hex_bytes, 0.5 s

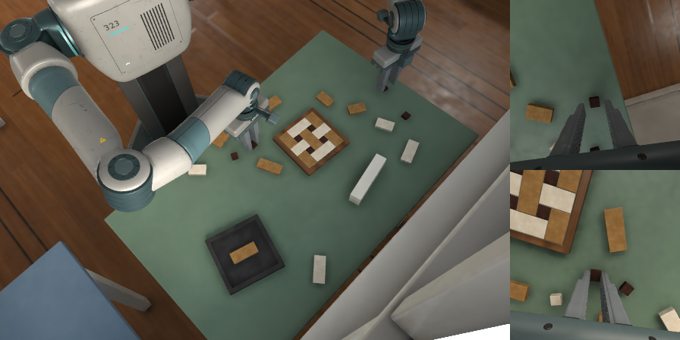R -103 1078 588, 0 100 0, -66 0 -75, 18. L 294 1061 756, 0 100 0, 82 0 57, 35. Base. Camera 1096, -8 90 42, 100 8 0

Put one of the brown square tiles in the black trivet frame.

84184A6FA7FE7FC82BE64800800800800800800B9B800800800
